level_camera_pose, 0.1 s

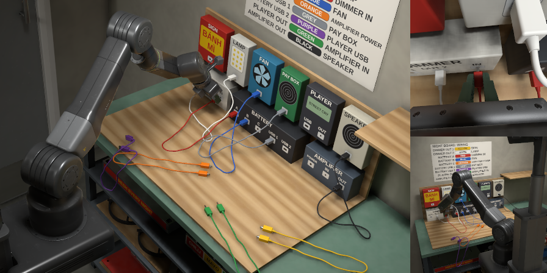R 131 1294 1828, 42 83 35, 64 0 -77, 15. Base. Camera 1357, 5 63 78, 100 -7 0
R533823707542583535564500423015 B500500500

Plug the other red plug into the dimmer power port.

R535823709542583536564500423000
